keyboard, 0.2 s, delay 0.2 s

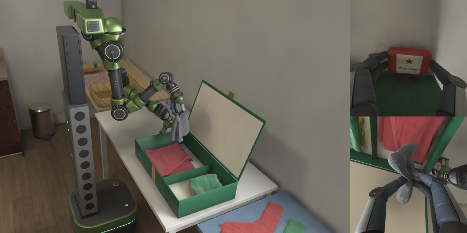R 61 857 1637, 13 99 6, -75 6 65, 3, tips 0 -10 144, 12 10 146, -12 9 146. L 9 1147 1837, 1 100 0, 88 0 48, 83, tips 0 51 146, 12 -49 147, -12 -49 146. Base. Camera 1185, 2 47 88, 100 -5 0

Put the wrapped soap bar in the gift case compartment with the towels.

R> x3 L> a2 r16 w3 x15
